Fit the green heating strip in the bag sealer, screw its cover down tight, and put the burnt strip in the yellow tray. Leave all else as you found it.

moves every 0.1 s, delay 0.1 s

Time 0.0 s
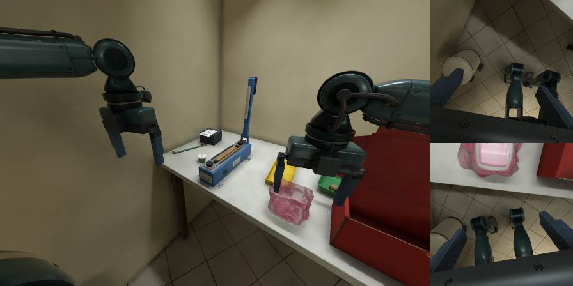C525 R549562311500600500595500469110e607516264 L452547329500600501595500468110e394498281 E519525

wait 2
L498500501500499499500
L495500501500498498500
L491500502501497498500
L488500503501496497500e490507492
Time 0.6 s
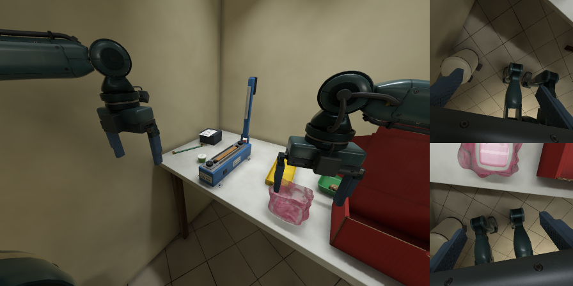C525 R549562311500600500595500469110e607516264 L451547329502600501595498470110e393499281 E519525

L486501504501495495500e487509489
L484502504501494494500e485513489
L482504504501493493500e483517489
L481505504501493492500e481522489
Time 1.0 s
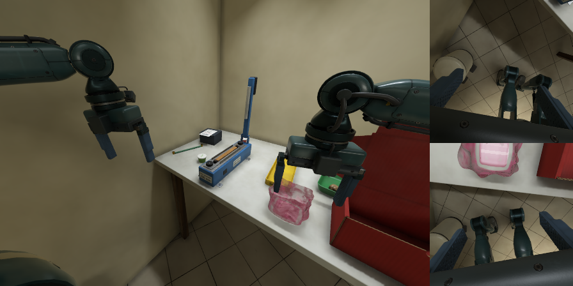C525 R549562311500600500595500469110e607516264 L445548330508600503597493476110e387503277 E519525

L482507504501493491500e481525490
L484511504500493490500e482528491
L488514505500494489500e483532493
L492516506500495488500e485535497
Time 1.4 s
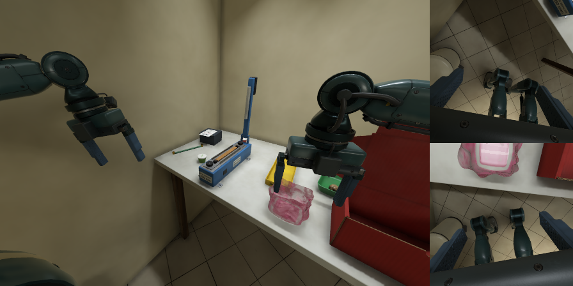C525 R549562311500600500595500469110e607516264 L437551332523597505597477487110e380513273 E519525

L497518506499497488500e487538501
L503519506498499488500e490540505
L511520506498500488500e494540509
L518520507499502489500e498539514
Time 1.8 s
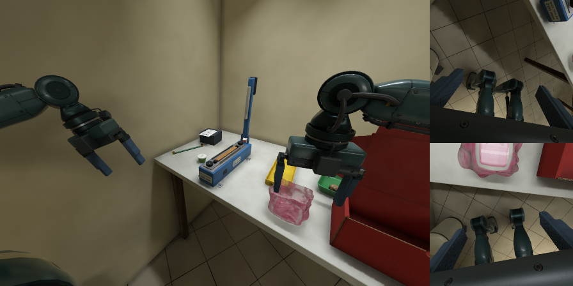C525 R549562311500600500595500469110e607516264 L437559335541591505591460491110e374529273 E519525

L526519507499505490500e503538520
L533517507499507491500e507536525
L537515508500509492500e512533530
L538514509502511495500e516522532
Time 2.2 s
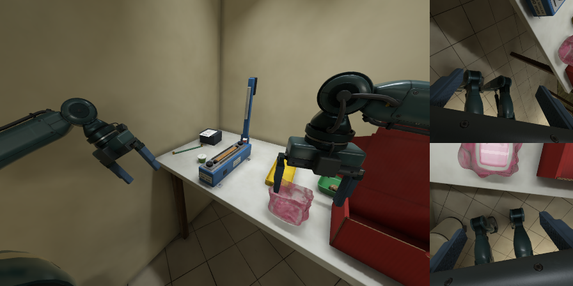C525 R549562311500600500595500469110e607517264 L449567338554584500583447485110e375546281 E519525

L539513511504512498500e519515533
L540511510505513501500e523510535
L541509508506514502500e526506535
L541506507508515504500e528500534
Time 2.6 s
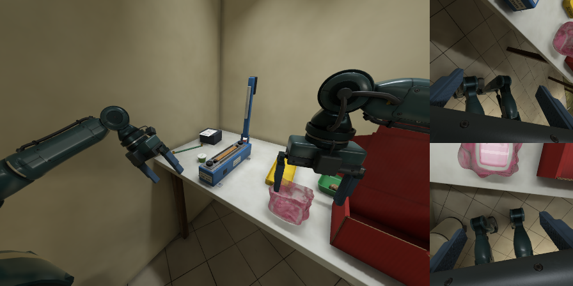C525 R549561311500600500595500469110e607516264 L465571342554584494578447467110e383553295 E519525

L540504506509514505500e529493532
L538502505510514507500e528488529
L534501503510513508500e528484526
L531500503510512508500e526482522
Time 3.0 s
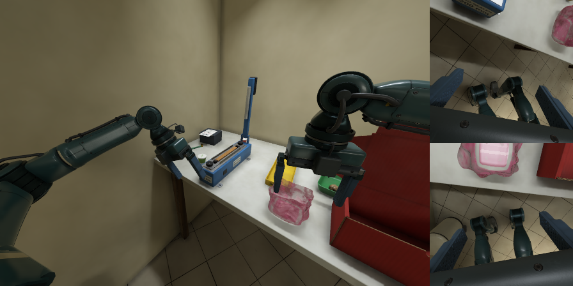C525 R549562311500600500595500469110e607516264 L482573345545589495573459445110e395551309 E519525

Re500499500 L527499504510511509500e525479518
L522498504511510509500e523479515
L519497504511509509500e522477512
L515497504510508508500e519480509
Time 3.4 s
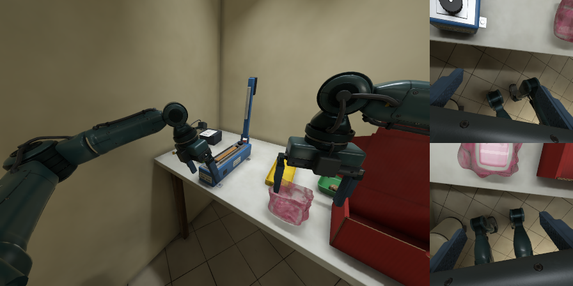C525 R549562311500600500595500469110e607516264 L493573346533594502567478429110e406543317 E519525

L512497505508506507500e518481507
L509497504507505507500e514484505
L507497503506504506500e511485503
L505498503505503504500e509489502
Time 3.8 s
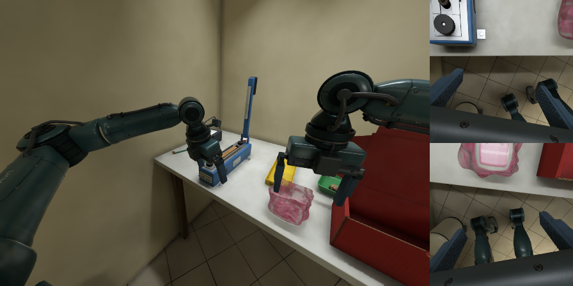C525 R549562311500600500595500469110e607516264 L498572348523597511562494422110e414535321 E519525

L503498503504502503500e506492501
hold
hold
hold
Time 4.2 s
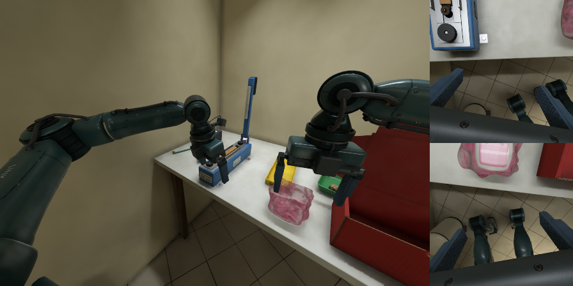C525 R549562311500600500595500469110e607516264 L499571349520597515560500420110e417531321 E519525

B501501499
B504504497
B509508492
B516514487
B522519482
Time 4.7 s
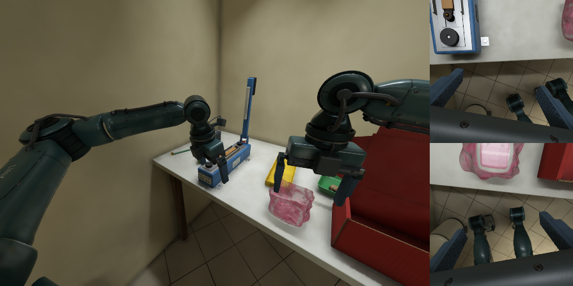C525 R549561311500600500595500469110e608516264 L499571349520597515560500420110e416531320 E519525

L500501501 B528524478
B533528474
B537532471
B539534469
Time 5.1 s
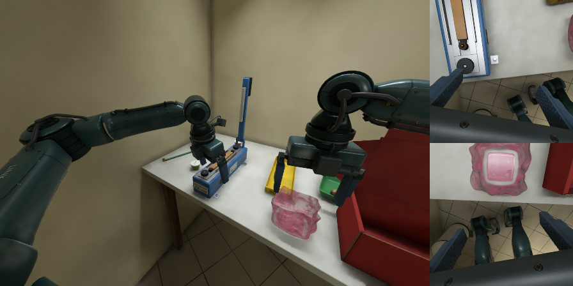C525 R549561311500600500595500469110e608516263 L499571349520597515560500420110e416531318 E519525

B541535467
B542536466
B543536466
B542535467
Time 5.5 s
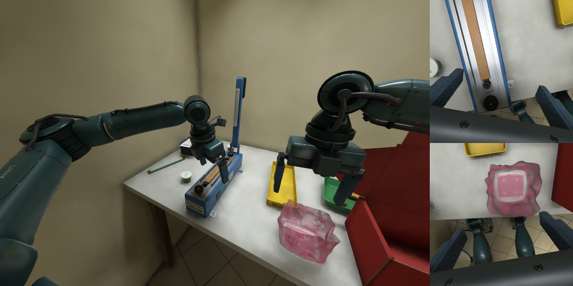C525 R549562311500600500595500469110e608516262 L499571349520597515560500420110e416531317 E519525

B540534468
B537532470
B533529473
B529524477
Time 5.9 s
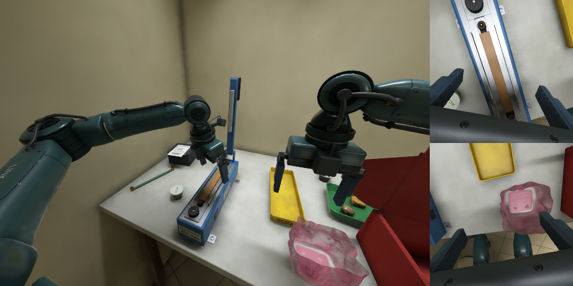C525 R549562311500600500595500469110e607516264 L499571349520597515560500420110e417531321 E519525

B523520481
B518515486
B511510491
B505505496
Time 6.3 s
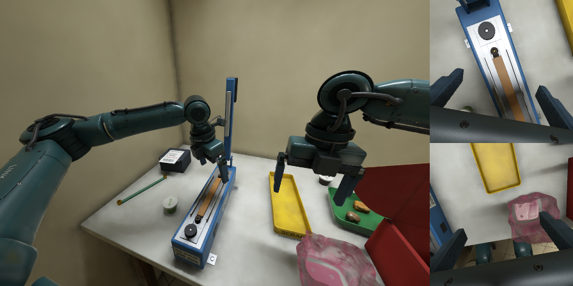C525 R549562311500600500595500469110e607516263 L499571348520597515560500420110e417531321 E519525

hold
hold
hold
hold
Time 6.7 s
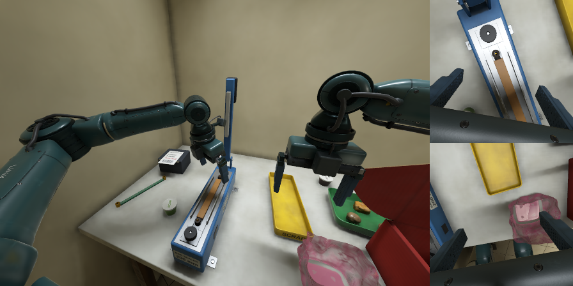C525 R549562311500600500595500469110e607516264 L499571349520597515560500420110e416531321 E519525

hold
E496513
E490536
E484557
E483560
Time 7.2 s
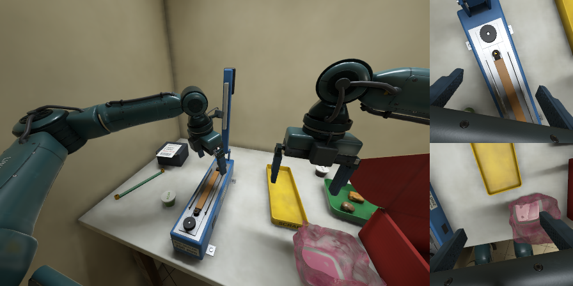C528 R548561312500600500595500470110e607515265 L497570349519597515561500421110e415530320 E518528

E488543
hold
hold
hold
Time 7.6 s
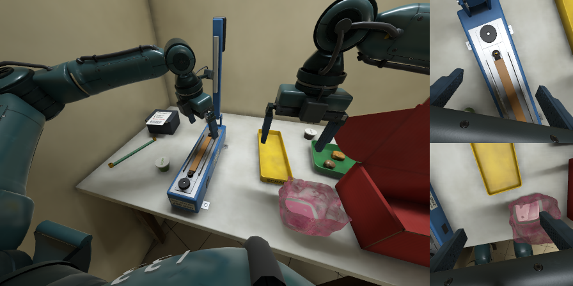C540 R543556316500600500597500475110e605511273 L490566350519597516566500425110e410526317 E514540

hold
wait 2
R493501499500504500496 L502501504500504499493
R486503498500508500490 L504501508501508497482
R477505496500512500500 L505502512502512496500
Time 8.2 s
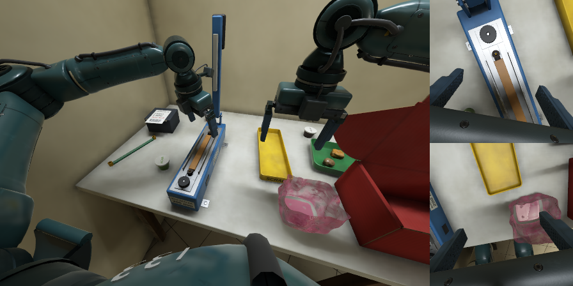C540 R542556316500600500596500473110e604510274 L490565351519597516564500423110e410526317 E514540

R472506495500516500492 L506502515502514495479
R469506495500518500500 L508503516502516494500
R468506495500518500493 L508503516502517494484
R468506495500518500500 L507503516503517494500
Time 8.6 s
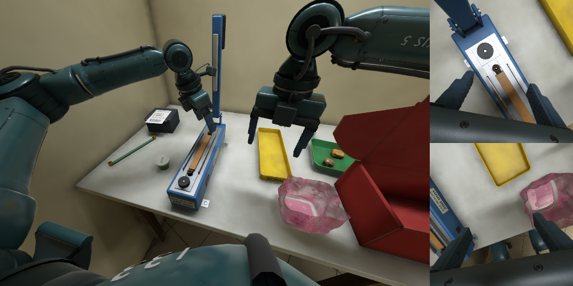C540 R532558314500600500590500457093e597508278 L492566356527595514551498414080e410529318 E514540

R468506495500518500494e476491509 L508502516503516494484
R468506495500519500500e475490508 L508502516502516494500
R468506495500519501493 L508502516502517494486
R468506495500518501500 L507503514503516495500
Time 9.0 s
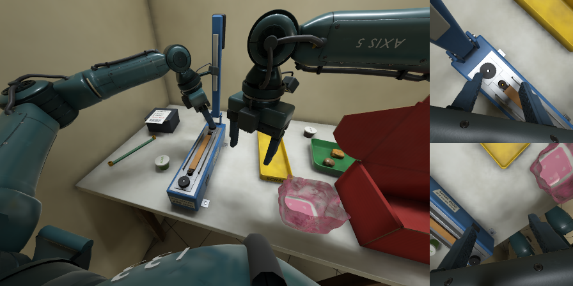C540 R517561312501600500573499432080e587505282 L496567363540591508525498403055e412533319 E514540

R468506495500518500493 L506505512503514495500
R467506494500518500500 L504509508502509497500
R467506494500519500493 L501513505500504499500
R468506494500519500500 L500509502
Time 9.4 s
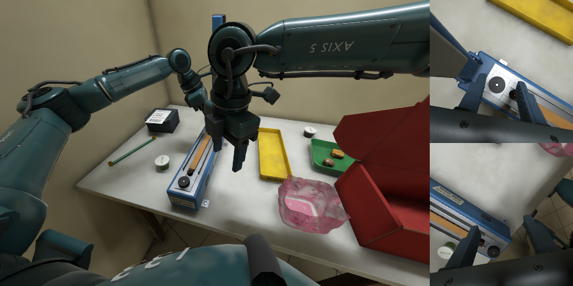C540 R504564310500600500552499415065e575503286 L499570368547588503505500400045e416537321 E514540

R468506495501518500493
R468507495501518501500
R468507494500518501494
R469506495500518501500e470496499
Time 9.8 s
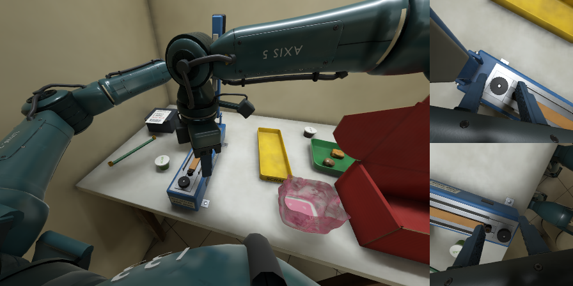C540 R490566307500600500528500404051e563501287 L499572369547588502504500400045e416538321 E514540

R472507496500516500500
R482511497500511500500
R492514498500505500500
R498510500 L501500500
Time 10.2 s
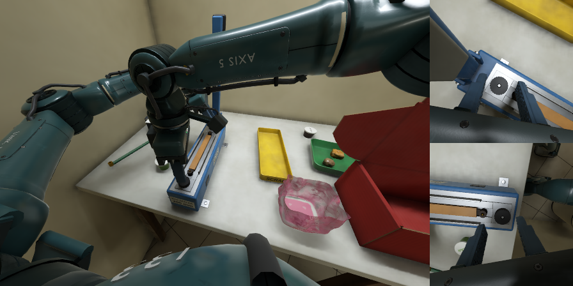C540 R480569305500600500507500400045e551501287 L499572369547588502505500400045e416538321 E514540

hold
hold
hold
R499507500500500500496 L499507500500500500494
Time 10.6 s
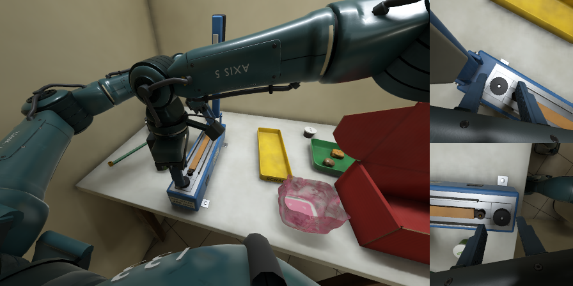C540 R478573305500600500504500400045e551502288 L499572369547588502505500400045e416538321 E514540

R498513499500500500493 L499513500500500500490e496503498
R498516499 L499515500e496503498
R499514499500500500497 L499512500
R500513500 L499508500
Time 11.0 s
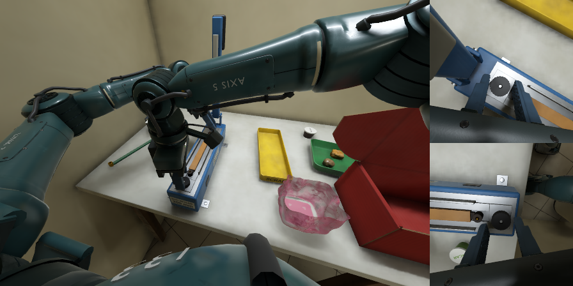C540 R478578305500600500504500400035e550504289 L499577369547588502505500400035e415539321 E514540

R500510500500498500484 L500503500500498500484
R500506499500487500500 L500500501501488500500
R500502499500475500500 L500499500500475500500
R500502499500463500500 L499499501500463500500
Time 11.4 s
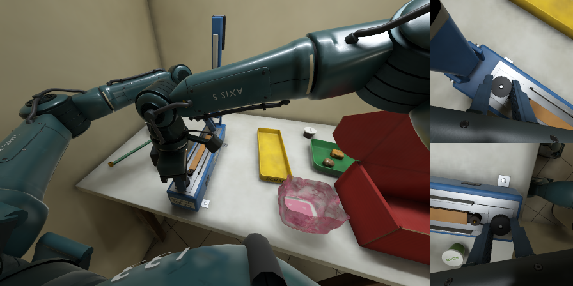C540 R478581305500600500516500401027e549506290 L498578369546588508516500401027e414540320 E514540

R501502499500455500500 L499499501500455500500
R501502499500451500490 L499499501500452500490e502485500
R501502499500450500500e504511504 L498499501500451500500
R502502500500448500500 L498499501500449500500
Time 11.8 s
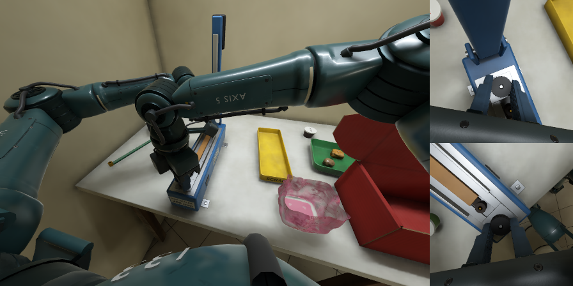C540 R478580304500600500572500430027e551510292 L498578370533588534572500431027e412536319 E514540

R502503500500446500500 L497499501500446500500
R502503500500444500500 L497499501501444501500
R502503501500443500500 L496499500501443501500e543490511
R502503501500442500500 L496498500501443501500
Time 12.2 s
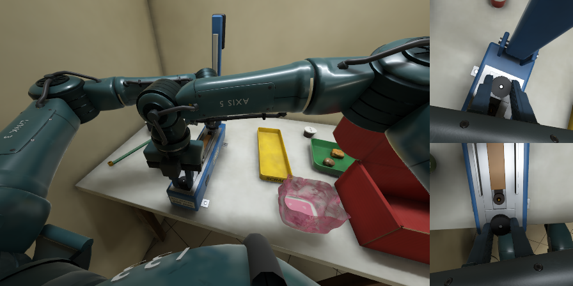C540 R478580304500600500600500490027e553515294 L497578370505588546600499491027e423531323 E514540

R502503502500442500500e504509503 L496498500500443501500
R502503502500447500500 L496498499501448501500
R502503502500457500500 L497498499501458502500e536497501
R501503502500471499500 L497498499501471502500e526491499
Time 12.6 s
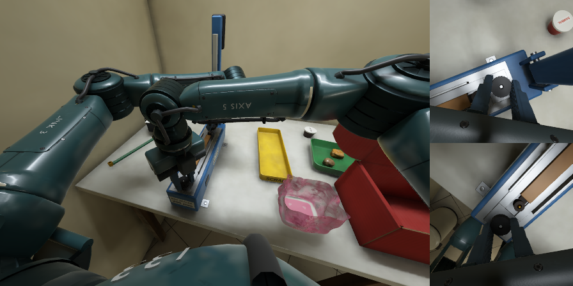C540 R479580304500600500571500571027e554519295 L496578370468589533571499571026e441530326 E514540

R501503501500486499500 L498498500500486501500
L498498500500496501500
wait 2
L500500500500500500500
hold
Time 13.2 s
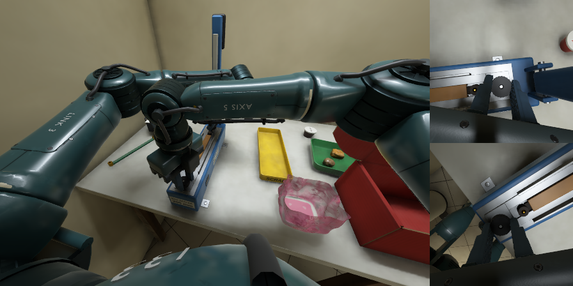C540 R479580304500600500557500582027e555520295 L496578369462589526556500583026e448529326 E514540

hold
hold
R500503500500512500510 L500499501500513501510
R500503499500526500515 L500498502500527501515
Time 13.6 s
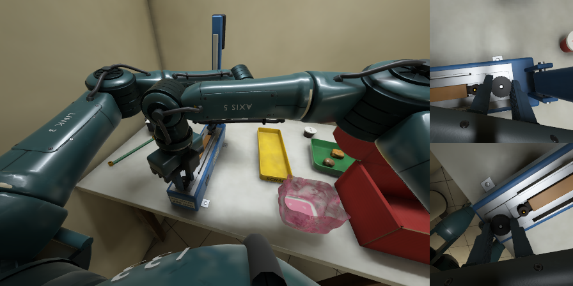C540 R479580304500600500557500582027e555520296 L496578370462589526556500583026e448529326 E514540

R499503499500541499500 L500499502500541501500
R498500499500551500500 L502500501499551500500e458496496
R498499499500555500500 L503500500499556499500
R498499500500556500500 L503500500499556499500
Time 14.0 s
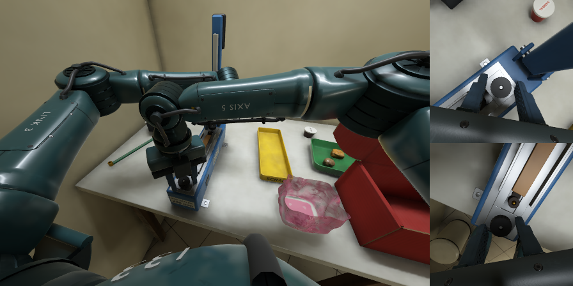C540 R479581304500600500594500533042e554518295 L497577370485588544595500532041e436527325 E514540

R498500500500557500500e495486495 L503501500500556500500e456507489
R498500501500557500500 L502501499500556500500
R498499500500554500500 L502500498500554500500
R498500501500551500494 L502500499500551500494
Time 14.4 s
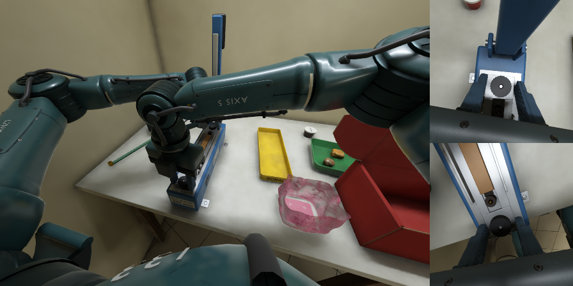C540 R478581304500600500589500454042e552513293 L498577370522588542589500454041e417530321 E514540

R499500501500549500500 L502500499500549500500
R499500501500549501500 L502500499500549500500
R500499501500546500500e496487494 L501501498500546500500e505509503
R500500502500539500500 L501501498500540500500
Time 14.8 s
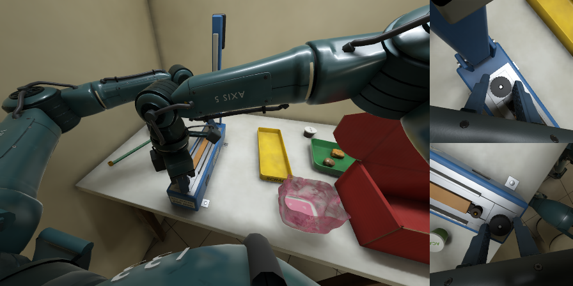C540 R478581304500600500537500407036e551509291 L499577369544588517537500407035e412536319 E514540

R500500501500522500488 L501500499500523500488
R500500500500496500500 L500500500500497500500
R500500498500473500500 L499500501501474501500
R500500498500459500500 L499500501501460501500e491487495
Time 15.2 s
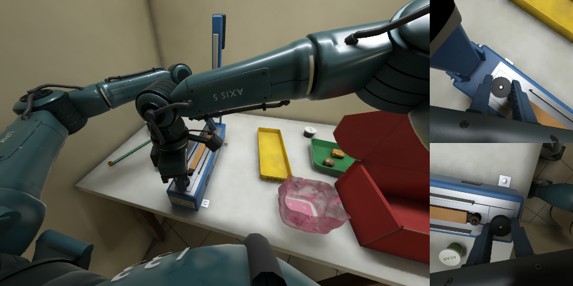C540 R478581305500600500521500402027e550506290 L499577369546588509521500402027e414537320 E514540

R501500498500453500495 L499500501500453500495
R501500498500451500500 L499500501500451500500
R502500498500450500500 L498500501500451500500
R502500499500448500500e504509504 L498500501500449500500e524486508
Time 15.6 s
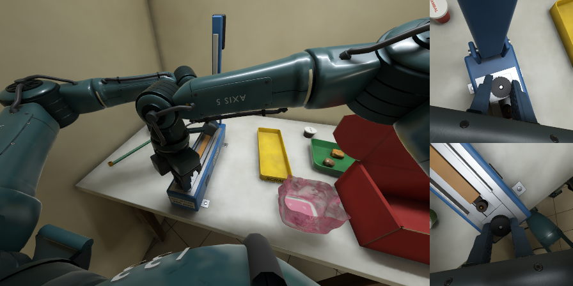C540 R478581304500600500577500436027e551511292 L498578370530588536577500436027e413532319 E514540

R502500499500446500500 L498500501500446500500
R502500500500444500500 L497500500500444501500
R502500500500443500500 L497500500500443501500e546492510
R502500500500443500500 L497499500501443501500
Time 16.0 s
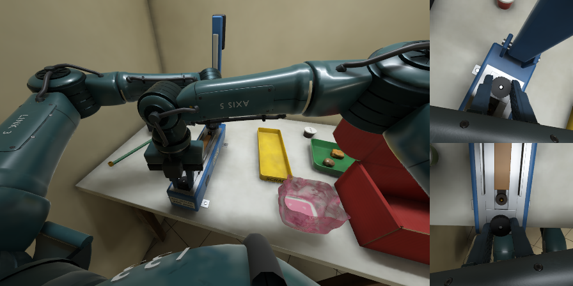C540 R479581304500600500600500510027e553516294 L497578370496588546600500509027e425528323 E514540

R502500501500444500500 L497499499501444501500
R502500501500452500500 L498499499501452501500
R502500501500463500510e502504501 L498499499501463500510e531501502
R501500500500487500508 L499499500501488500508
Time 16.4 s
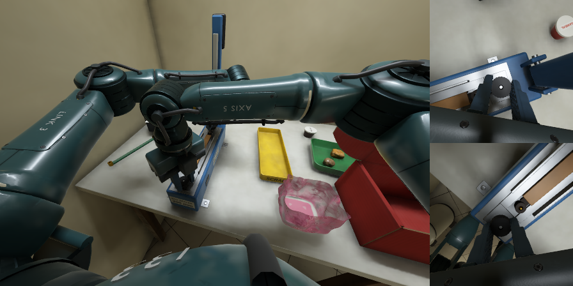C540 R479581304500600500567500574027e555520295 L496578370465588531567500574027e444528326 E514540

R500500499500514500511 L500499501500514500513
R498500499500536500500 L501500501500536500500
R498500499500549500500 L502500501500549500500e460498497
R498500499500555500500 L503501500500555500500
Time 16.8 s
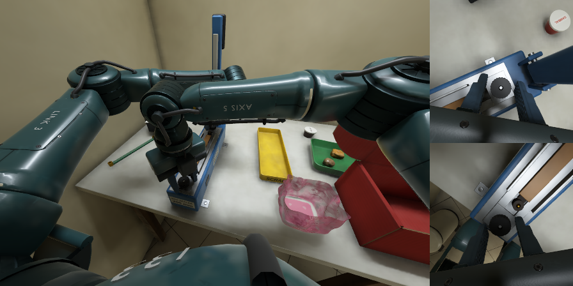C540 R479581304500600500584500555041e555519295 L497577370474588540584500554041e441527325 E514540

R498500499500557500500 L503501500499556500500e452502491
R497500500500557500500e495487495 L503501500499557500500
R498500501500556500500 L503500499499556500500
R498500501500554501500 L502500499499554499500
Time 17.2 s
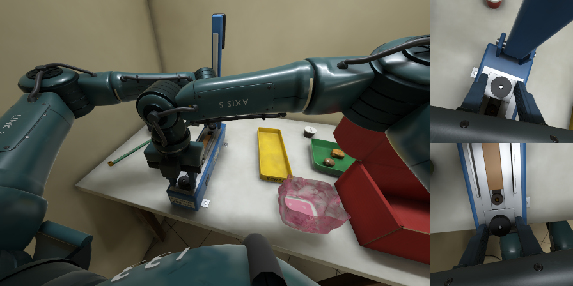C540 R478581304501600500597500476041e553514294 L498577370511588546597500476041e422527322 E514540

R499500501500551501500 L502501499500551499500
R499500501500550500494 L502500499500550500494
R498500501500549500500e494486494 L502500498500549500500e496509499
R499500501500547500500 L501500499500547500500
